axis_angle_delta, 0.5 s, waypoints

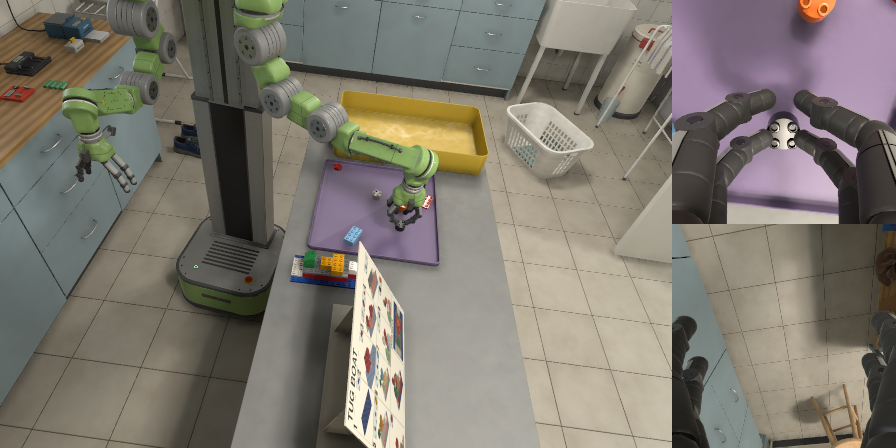R 427 -165 107, 0 0 -100, 0 100 0, 126, tips 18 -74 147, 18 74 147, -18 74 147, -18 -74 147. L 254 709 64, -18 -4 -98, -24 97 0, 12, tips 18 14 147, 18 -14 147, -18 -17 148, -18 17 148. Base. Camera 1300 673 1044, -69 -11 -71, -24 97 8

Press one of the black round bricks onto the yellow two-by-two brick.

right position: 0.0 -0.1 0.0; rotation: 0.92 0.40 0.01 0.1
left position: 9.0 -7.9 2.9; rotation: -0.02 0.00 1.00 33.2; gripper: 1.3; thumb: 0.0 0.0 0.0; index: 0.0 0.0 0.0; middle: 0.0 0.7 -0.2; ring: 0.0 -0.7 -0.3
base: 0.0 0.0 0.0
